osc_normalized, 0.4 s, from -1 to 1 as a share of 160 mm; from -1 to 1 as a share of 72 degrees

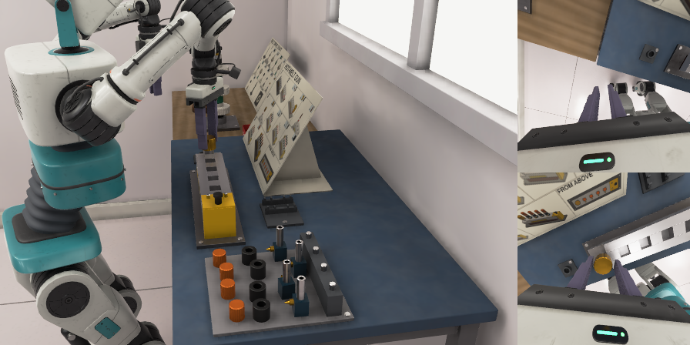R 382 -43 113, 0 -1 -100, -78 -62 0, 51. L 353 284 180, 0 0 -100, 8 -100 0, 21. Base. Camera -139 -1243 627, 45 79 -43, 87 -50 -1

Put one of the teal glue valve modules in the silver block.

[-0.002, 0.000, 0.061, 0.000, 0.000, 0.000, 0.20, 0.000, 0.000, 0.000, 0.000, 0.000, 0.000, 0.68, 0.000, 0.000, 0.000]
